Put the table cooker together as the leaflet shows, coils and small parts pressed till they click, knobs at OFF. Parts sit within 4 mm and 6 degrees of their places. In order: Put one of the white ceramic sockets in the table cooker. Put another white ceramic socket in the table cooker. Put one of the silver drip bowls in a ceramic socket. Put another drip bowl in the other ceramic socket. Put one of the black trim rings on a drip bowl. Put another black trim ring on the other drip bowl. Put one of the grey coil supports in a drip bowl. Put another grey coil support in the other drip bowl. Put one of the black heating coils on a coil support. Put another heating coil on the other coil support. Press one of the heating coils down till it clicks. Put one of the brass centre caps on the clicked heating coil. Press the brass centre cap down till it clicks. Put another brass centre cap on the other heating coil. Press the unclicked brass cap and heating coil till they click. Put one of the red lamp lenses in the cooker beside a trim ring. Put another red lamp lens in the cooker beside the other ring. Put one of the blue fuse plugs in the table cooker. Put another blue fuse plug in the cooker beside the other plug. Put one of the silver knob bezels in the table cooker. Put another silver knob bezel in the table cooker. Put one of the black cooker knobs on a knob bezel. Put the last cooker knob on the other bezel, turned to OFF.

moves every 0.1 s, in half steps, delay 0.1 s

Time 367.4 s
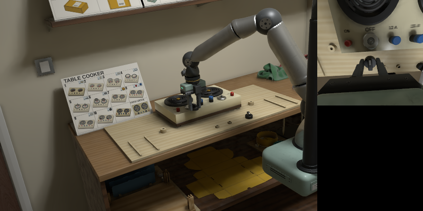C521 R523648611500600500590500545035e596555571

R482476549
R488490533
R493496518
hold
hold
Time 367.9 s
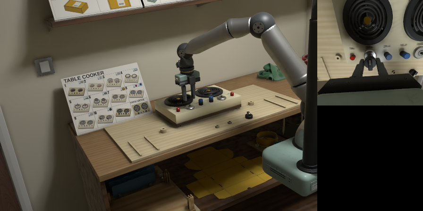C521 R520644621500600500589500545035e593558575

hold
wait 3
R500514500
R500528500
R500532500
R502528499
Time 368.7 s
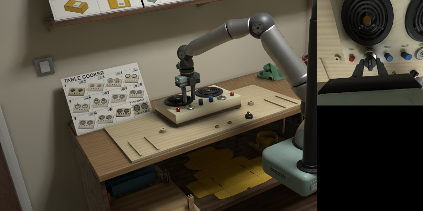C521 R520648621500600500590500545035e592559575

R500524500
R500518500
R500510500
R500504500
hold
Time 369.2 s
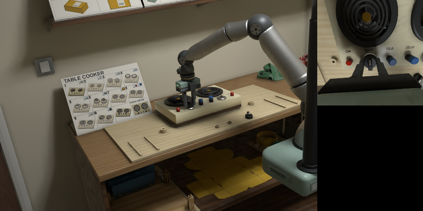C521 R520652621500600501590500545035e591560576

hold
R500510500
R500514500
R500520500
R500524500
R502524499
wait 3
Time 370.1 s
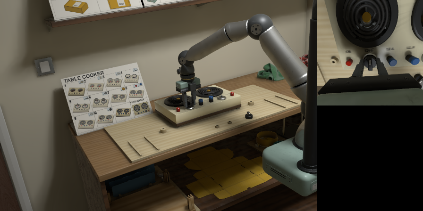C521 R520652621499600501590501545035e591560576

hold
R502516499
R502510499
R502502499
R502496499
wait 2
R502498499499500498511
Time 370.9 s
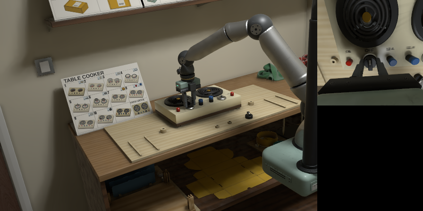C521 R520652621499600501590500545035e591560576

R500500500
hold
R500502500
hold
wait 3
R500484500
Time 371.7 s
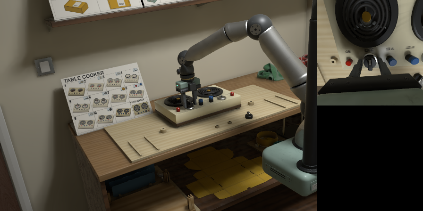C521 R520652621500600500590500545046e591560576

R502464499
R514446498500498500500
R532440497500492500503
R562460493500482500500
R586490492500474500500
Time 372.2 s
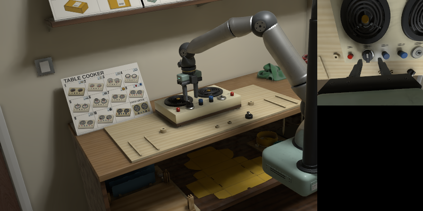C521 R525641620500600501587500549049e600554572

R596512491500470500500
R596524489499468498500
R594530490499466498500
R593534493499466498500
R592536491500468500500
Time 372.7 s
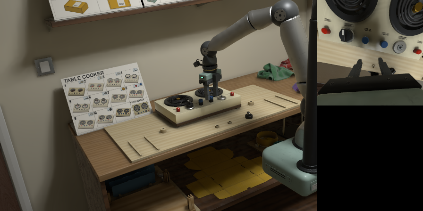C521 R552646617500600500568500573049e616547566

R592536491502468499500
R592534491501466497500
R590536492499468498500
R586534493500472500500
R579530492500476500500
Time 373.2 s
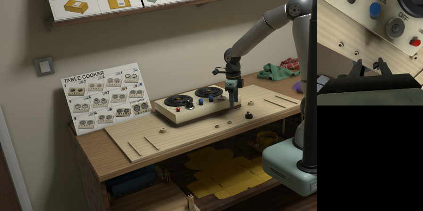C521 R575655615500600501545499589049e625544561

R560524494499484498500
R540516496
R519508498500498500500
R506502499
hold
